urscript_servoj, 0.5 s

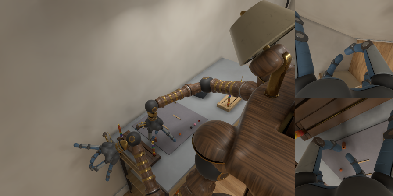R joints 21 67 -91 97 67 -92 145, 622 44 906, 0 0 -100, 35 -94 0, 23, tips 0 -21 162, 146 0 157, 0 22 163, -146 0 157. L joints 68 22 -75 123 -43 -97 127, 646 510 1065, 43 83 -36, 79 -54 -28, 12, tips 0 16 163, 144 0 159, 0 -16 163, -143 0 160. Torso joints 392. Base. Camera -98 653 2023, 60 -49 -63, -69 -72 -10
servoj([0.3644, 1.1677, -1.5865, 1.6897, 1.1672, -1.5996, 2.5317]) # right
rq_move(225) # right
set_thumb([0.000, -0.021, 0.162]) # right
set_index([0.146, 0.000, 0.157]) # right
set_middle([0.000, 0.022, 0.163]) # right
set_ring([-0.146, 0.000, 0.157]) # right
servoj([1.1924, 0.3755, -1.3029, 2.1470, -0.7541, -1.6999, 2.2125]) # left
rq_move(239) # left
set_thumb([0.000, 0.016, 0.163]) # left
set_index([0.144, 0.000, 0.159]) # left
set_middle([0.000, -0.016, 0.163]) # left
set_ring([-0.143, 0.000, 0.160]) # left
set_torso([0.392])
set_base([0.000, 0.000, 0.0000])

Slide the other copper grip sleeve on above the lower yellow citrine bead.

servoj([0.3657, 1.1352, -1.6285, 1.6554, 1.1289, -1.5500, 2.5159]) # right
set_index([0.146, 0.000, 0.158]) # right
set_ring([-0.145, 0.000, 0.158]) # right
servoj([1.1933, 0.3748, -1.3036, 2.1474, -0.7547, -1.6993, 2.2124]) # left
set_index([0.146, 0.000, 0.157]) # left
set_middle([0.000, -0.015, 0.162]) # left
set_ring([-0.147, 0.000, 0.156]) # left
set_base([0.000, 0.000, 0.0004])
